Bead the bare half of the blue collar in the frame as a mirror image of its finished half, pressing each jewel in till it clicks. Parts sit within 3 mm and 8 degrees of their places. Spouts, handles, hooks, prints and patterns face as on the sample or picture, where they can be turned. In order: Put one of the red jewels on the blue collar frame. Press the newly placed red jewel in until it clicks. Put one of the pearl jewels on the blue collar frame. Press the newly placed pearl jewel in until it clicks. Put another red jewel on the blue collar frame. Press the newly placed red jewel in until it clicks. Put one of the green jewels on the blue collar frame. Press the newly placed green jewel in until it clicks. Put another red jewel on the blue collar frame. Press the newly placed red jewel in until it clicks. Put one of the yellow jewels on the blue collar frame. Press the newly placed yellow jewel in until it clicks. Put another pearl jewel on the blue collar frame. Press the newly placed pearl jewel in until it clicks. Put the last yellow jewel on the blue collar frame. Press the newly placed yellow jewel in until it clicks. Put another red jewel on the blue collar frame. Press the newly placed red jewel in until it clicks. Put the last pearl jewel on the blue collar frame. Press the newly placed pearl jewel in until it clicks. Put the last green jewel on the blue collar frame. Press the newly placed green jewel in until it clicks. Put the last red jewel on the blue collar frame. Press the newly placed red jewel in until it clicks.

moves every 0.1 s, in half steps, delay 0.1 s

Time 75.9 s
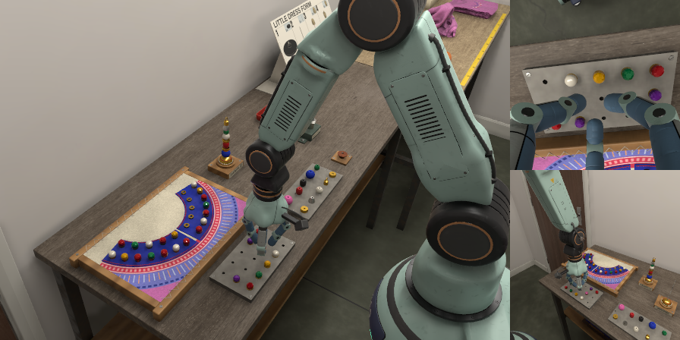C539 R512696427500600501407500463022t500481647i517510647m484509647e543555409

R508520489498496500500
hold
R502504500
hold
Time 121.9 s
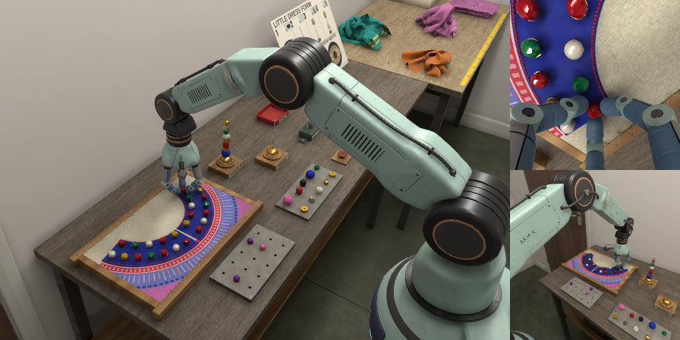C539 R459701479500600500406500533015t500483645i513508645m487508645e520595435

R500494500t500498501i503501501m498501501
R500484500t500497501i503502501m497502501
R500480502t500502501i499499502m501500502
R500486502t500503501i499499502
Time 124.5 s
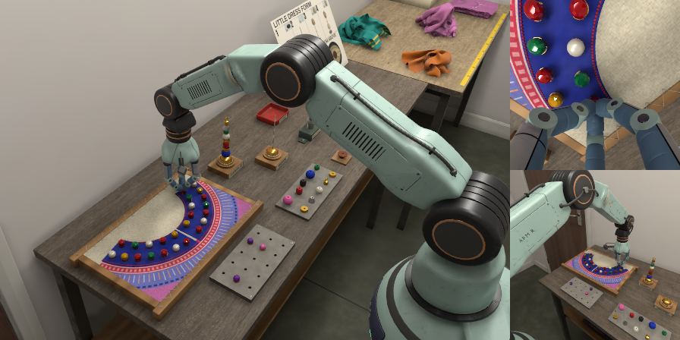C539 R459698479500600500405500533000t500493646i506504647m493504647e520593435

R504446499t500475500i525514500m476514500
R511430494t500484500
R522420487t500492500
R541422474m497502500
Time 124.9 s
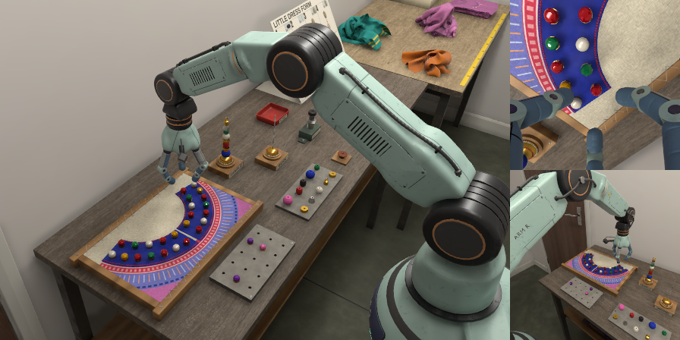C539 R461687479500600500405500533053t500465647i530517647m470517646e523586433

R555436464
R567454458
R572470455
R567484458
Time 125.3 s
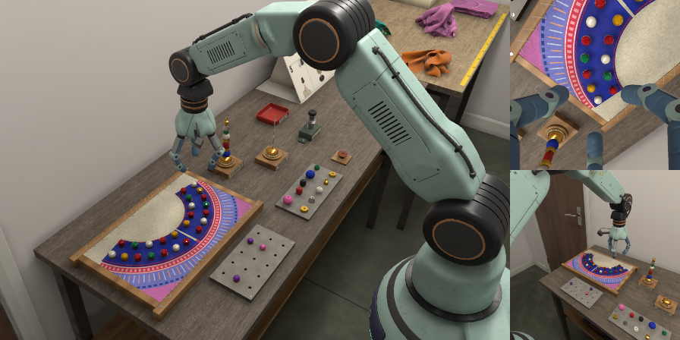C539 R472673472500600500405500533060t500462647i533519647m467519646e533570425

R554494466
R535498479
R522500487
hold
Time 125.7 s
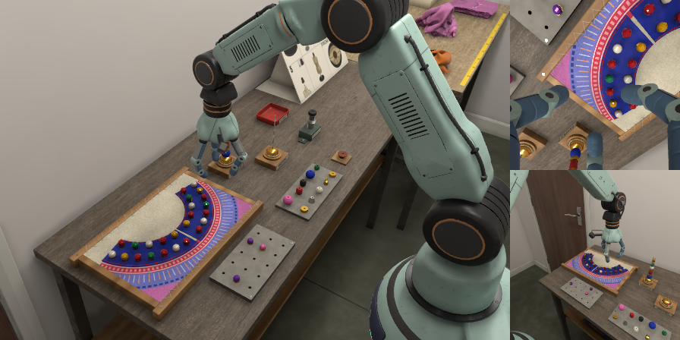C539 R484671465500600500406500533060t500462647i533519647m467519646e541560420

R502500498
hold
hold
hold
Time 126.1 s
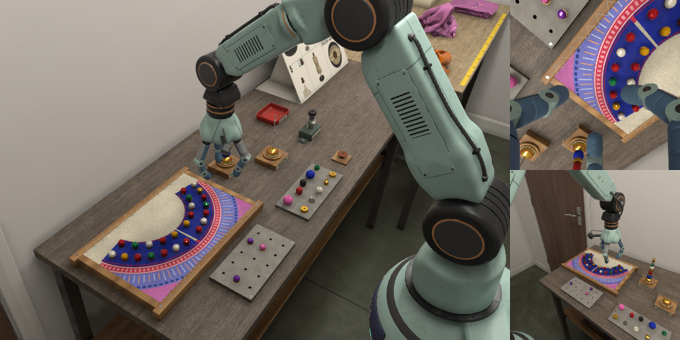C539 R485671464500600500406500533060t500462647i533519647m467519646e542560419

hold
hold
hold
hold
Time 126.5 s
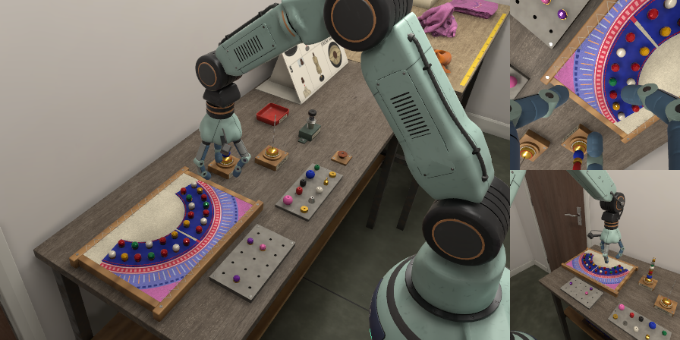C539 R485671464500600500406500533060t500462647i533519647m467519646e541560419

hold
hold
hold
hold
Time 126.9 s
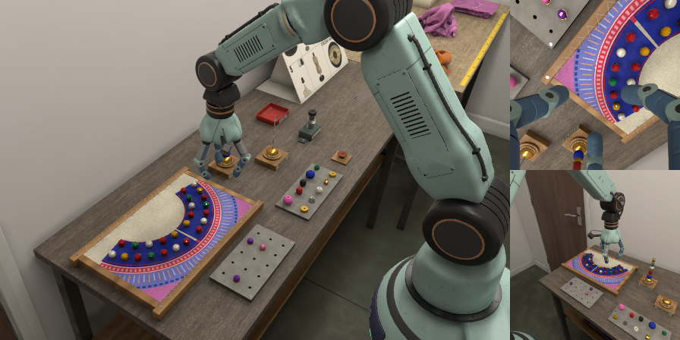C539 R485671464500600500405500533060t500462647i533519647m467519646e541560419

done
